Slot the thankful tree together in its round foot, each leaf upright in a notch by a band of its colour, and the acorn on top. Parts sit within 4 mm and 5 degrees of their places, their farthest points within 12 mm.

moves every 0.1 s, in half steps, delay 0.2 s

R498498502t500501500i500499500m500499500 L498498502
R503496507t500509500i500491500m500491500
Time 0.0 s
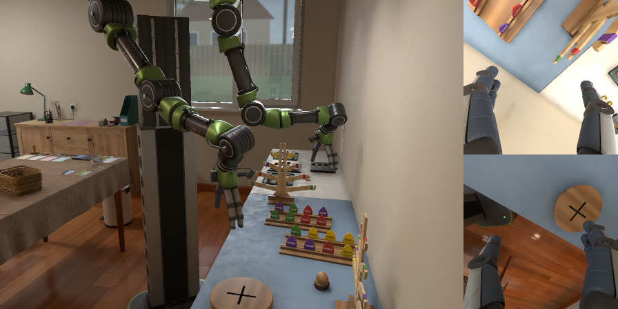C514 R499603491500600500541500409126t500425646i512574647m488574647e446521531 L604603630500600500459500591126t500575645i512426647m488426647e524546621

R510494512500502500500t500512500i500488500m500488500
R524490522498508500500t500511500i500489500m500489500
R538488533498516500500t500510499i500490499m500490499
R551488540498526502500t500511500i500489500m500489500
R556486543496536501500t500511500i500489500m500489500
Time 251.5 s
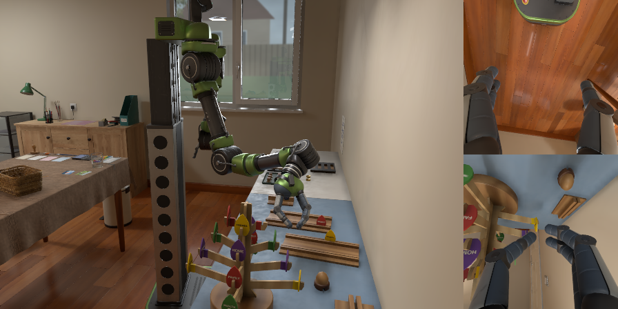C514 R552612494514574434598500521013t500484645i512515646m488515646e495589586 L463630766500600500400500504126t500575645i512426647m488426647e474587680

R557528623502446498500
R555526623502444498500
R553526622502444498500
R553524622503446497500
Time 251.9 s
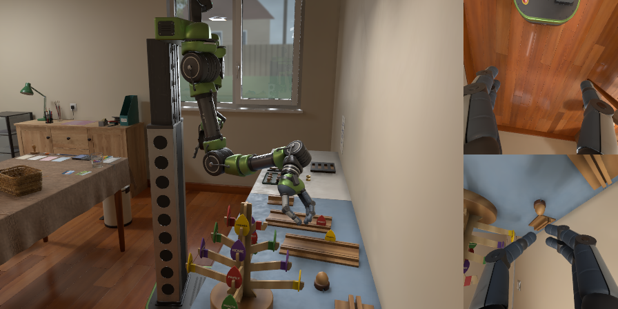C514 R561616510531574440589499545014t500484645i512515646m488515646e486593596 L463630766500600500400500504126t500575645i512426647m488426647e474587680

R552524624503446497500
R552522624503446497500
R552524624502444498500
R550524624502444498500
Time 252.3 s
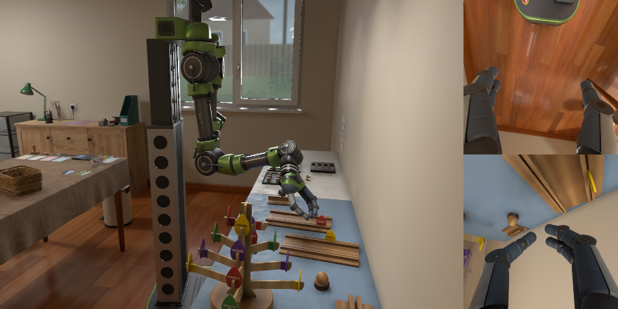C514 R571620532549574454570498571014t500484645i512515646m488515646e477594602 L463630766500600500400500504126t500575645i512426647m488426647e474587680

R552524624502444498500
R552522624502446498500
R552524624502448498500
R547524619502458498500
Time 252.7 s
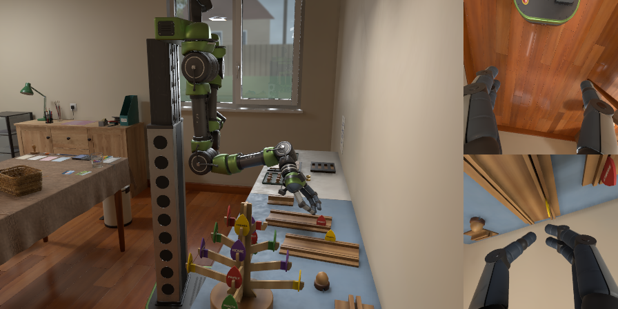C514 R579624552560575471547497588014t500484645i512515646m488515646e471594605 L463630766500600500400500504126t500575645i512426647m488426647e474587680

R543526610502468498500
R534524587
R525524565
R514528538
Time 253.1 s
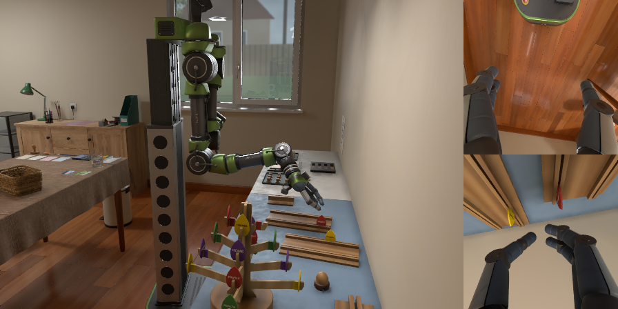C514 R586627568564574483530496595014t500484645i512515646m488515646e470594605 L463630766500600500400500504126t500575645i512426647m488426647e474587680

R506530520
R501526506
R500518502
R498510500
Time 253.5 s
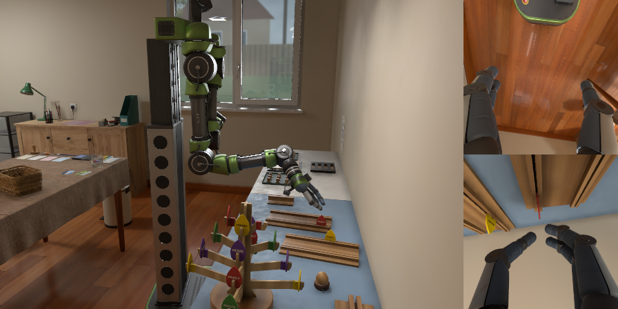C514 R588632574565574485527496596014t500484645i512515646m488515646e471594605 L463630766500600500400500504126t500575645i512426647m488426647e474587680

R498506500
hold
hold
hold
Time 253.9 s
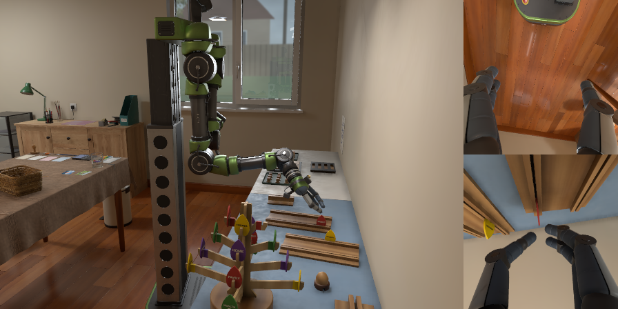C514 R588634574565574485527495596014t500484645i512515646m488515646e471594605 L463630766500600500400500504126t500575645i512426647m488426647e474587680

hold
hold
hold
R498500498
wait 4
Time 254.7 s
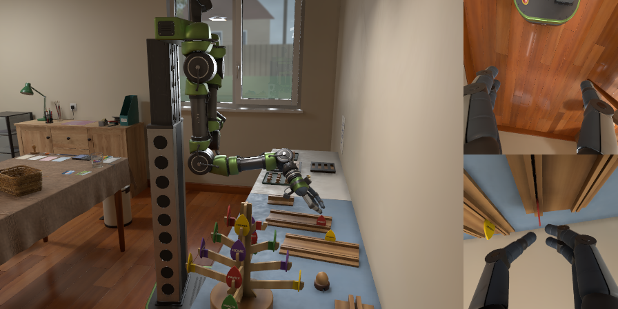C514 R588634574565574485527495596014t500484645i512515646m488515646e471594605 L463630766500600500400500504126t500575645i512426647m488426647e474587680

R500508500
R500520502500498498500
R500538502
R498550502t500504500i500496500m500496500
R498550500
R498542500t500504500i500496500m500495500
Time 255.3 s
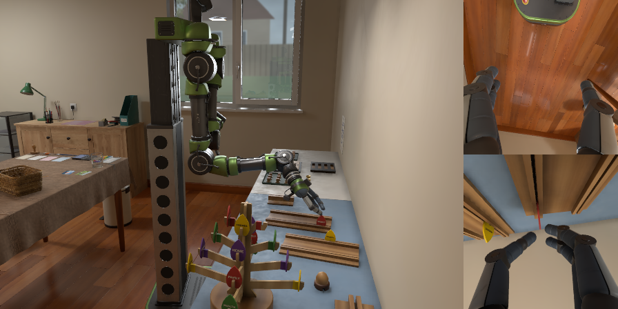C514 R588638574566574486527495596013t500484645i512515646m488515646e470594605 L463630766500600500400500504126t500575645i512426647m488426647e474587680

R498528500t500504500i500495500m500495500
Rt500504500i500495500m500495500
Rt500504500i500495500m500495500
R500498500t500502500i500495500m500495500
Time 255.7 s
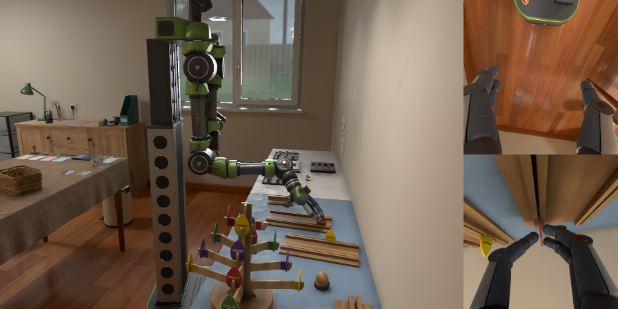C514 R588644574566574486527495596003t500489645i512510647m488509647e471594605 L463630766500600500400500504126t500575645i512426647m488426647e474587680

R500488500t500511494i500491496m500491496
R498476500t500523486i500482490m500482490
R497456497t500532477i500475484m500475484
R492438490500502500500t500530479i500476485m500476485
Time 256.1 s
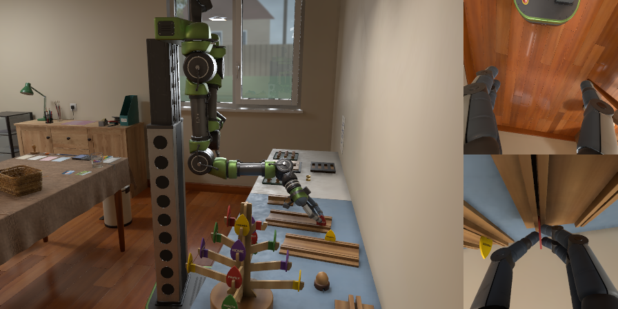C514 R588644574566574486527495596000t500491645i512507647m488506647e471594605 L463630766500600500400500504126t500575645i512426647m488426647e474587680

R478420469500508500500i500475485m500475485
R465410447500518502500t500529481
R448408421500528502500
R437412404498538502500
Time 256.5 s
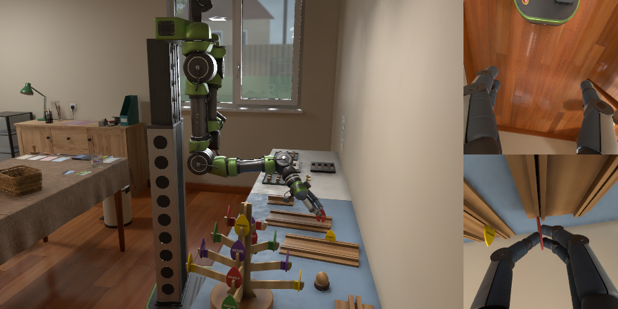C514 R587635572565574485528495596000t500493643i512507646m488506646e469594605 L463630766500600500400500504126t500575645i512426647m488426647e474587680

R430420392498546502500
R427426385498550502500
R424432381498552502500
R424438379498552502500
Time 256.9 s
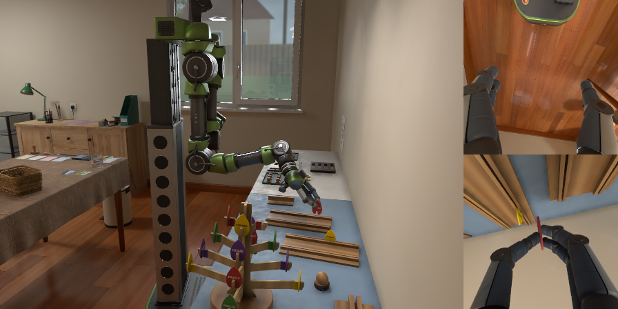C514 R577620554559574470549496587000t500493643i512507646m488506646e469594605 L463630766500600500400500504126t500575645i512426647m488426647e474587680

R423442376497552503500
R423444374497552503500
R423446374497552503500
R424448372498552502500
